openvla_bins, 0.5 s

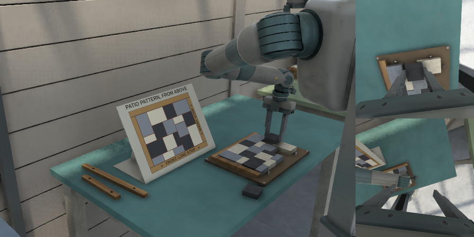R 495 -330 1543, -1 93 37, 94 -12 32, 128. L 420 76 1651, -7 95 32, 73 26 -63, 57. Base. Camera 1628, 1 -93 -38

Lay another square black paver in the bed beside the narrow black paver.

128 128 127 128 128 128 255 126 143 133 128 127 128 93 128 128 128
